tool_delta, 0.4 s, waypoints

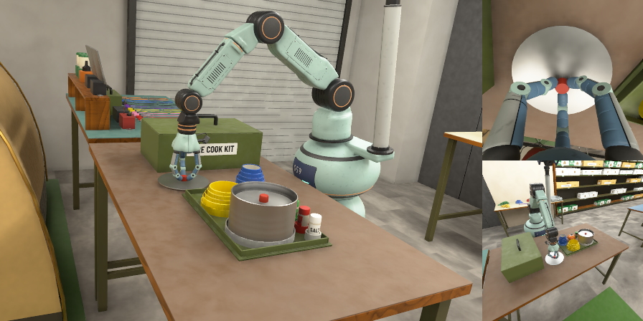R -148 464 1339, 0 100 0, 30 0 -95, 18, tips 0 -17 146, 14 8 146, -15 8 145. Base. Camera 490, 3 28 96, 100 -9 0

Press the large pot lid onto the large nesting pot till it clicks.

R502503466500500500485t500513494i484491490m515491490
